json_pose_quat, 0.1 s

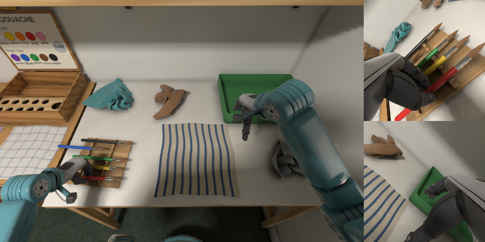R 467 -189 211, 0 0 -100, 100 0 0, 96, tips 15 -12 123, 21 106 124, 4 106 125. L 354 343 29, -1 0 -100, -100 8 1, 7, tips 15 -36 124, 21 -58 125, 4 -58 125. Base. Head 0 52. Camera 120 0 650, 62 0 -78, 0 -100 0
{"right": {"position": [0.467, -0.189, 0.211], "rotation": [0.000, -0.707, -0.707, 0.000], "gripper": 0.096, "thumb": [0.015, -0.012, 0.123], "index": [0.021, 0.106, 0.124], "middle": [0.004, 0.106, 0.125]}, "left": {"position": [0.354, 0.343, 0.029], "rotation": [0.002, 0.677, -0.736, -0.002], "gripper": 0.007, "thumb": [0.015, -0.036, 0.124], "index": [0.021, -0.058, 0.125], "middle": [0.004, -0.058, 0.125]}, "base": [0.000, 0.000, 0.000], "head": [0.000, 0.901]}

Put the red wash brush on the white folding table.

{"left": {"position": [0.354, 0.343, 0.031], "gripper": 0.000, "thumb": [0.017, -0.050, 0.119], "index": [0.021, -0.049, 0.122], "middle": [0.004, -0.054, 0.123]}}
